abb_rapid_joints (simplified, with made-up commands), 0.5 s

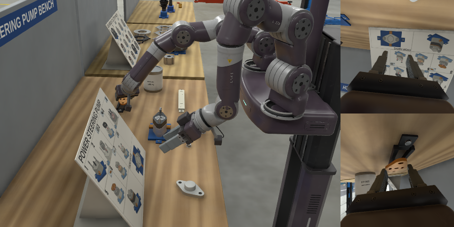R joints -6 73 12 57 107 -51 -49, 629 -299 45, 28 -72 -64, 94 35 1, 55. L joints 25 10 48 125 -33 -51 -2, 415 245 149, 75 -13 -65, 17 99 0, 52. Torso joints 865. Base. Camera 394 1160 729, 1 -89 -46, -100 -3 2
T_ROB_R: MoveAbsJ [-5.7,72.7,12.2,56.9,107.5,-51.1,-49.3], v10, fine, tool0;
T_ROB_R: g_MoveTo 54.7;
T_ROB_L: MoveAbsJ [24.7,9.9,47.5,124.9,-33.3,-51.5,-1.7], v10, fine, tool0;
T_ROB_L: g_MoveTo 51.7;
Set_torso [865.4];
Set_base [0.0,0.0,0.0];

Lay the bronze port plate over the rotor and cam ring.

T_ROB_R: MoveAbsJ [-16.9,57.2,19.4,73.0,109.8,-54.8,-37.8], v300, fine, tool0;
T_ROB_R: g_MoveTo 44.7;
Set_base [0.0,-0.1,0.0];
